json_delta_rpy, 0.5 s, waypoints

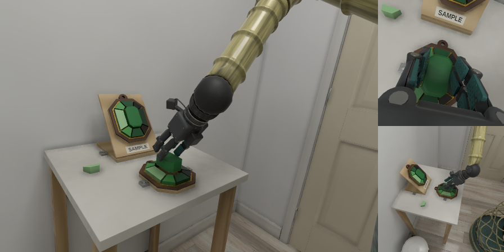R 656 -31 89, 62 -1 -78, -1 -100 0, 49. Base. Camera 196 348 325, 69 -68 -26, -68 -73 11

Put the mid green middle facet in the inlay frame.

{"arm": {"position": {"x": 1.0, "y": -0.3, "z": -19.6}, "rotation": {"roll": 0.0, "pitch": 0.1, "yaw": 0.4}, "grip": 0.35}}
